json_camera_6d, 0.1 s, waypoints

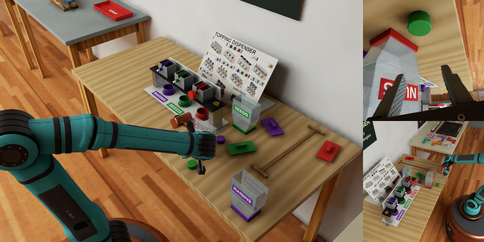R 35 105 1276, -16 11 98, -91 37 -19, 53. Base. Camera 1000, -4 -77 -64
{"arm": {"position": [0.035, 0.105, 1.276], "rotation": [0.383, 0.923, -0.046, -0.910, 0.368, -0.188], "gripper": 0.053}, "base": [0.000, 0.000, 0.000]}

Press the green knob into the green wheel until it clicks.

{"arm": {"position": [0.043, 0.145, 1.299], "rotation": [0.261, 0.963, -0.062, -0.943, 0.241, -0.231], "gripper": 0.053}, "base": [0.000, 0.001, 0.000]}
